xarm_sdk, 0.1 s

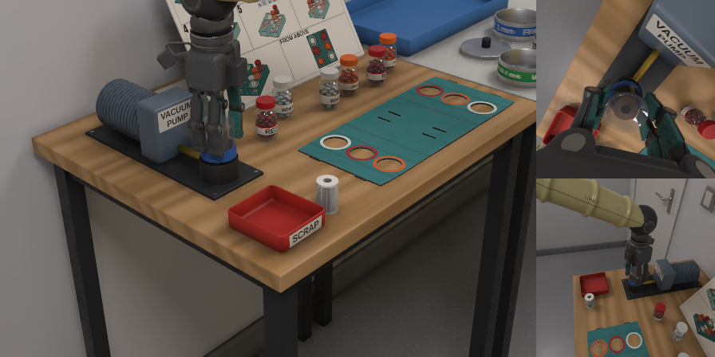R 935 49 80, 0 0 -100, 39 -92 0, 53. Camera -9 778 697, 65 -57 -51, -67 -74 -3
arm.set_servo_cartesian([934.8, 48.7, 79.7, 179.8, -0.2, 23.1])
arm.set_gripper_position(398)

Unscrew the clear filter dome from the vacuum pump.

arm.set_servo_cartesian([935.0, 47.9, 79.3, 179.8, -0.2, 39.6])
arm.set_gripper_position(324)
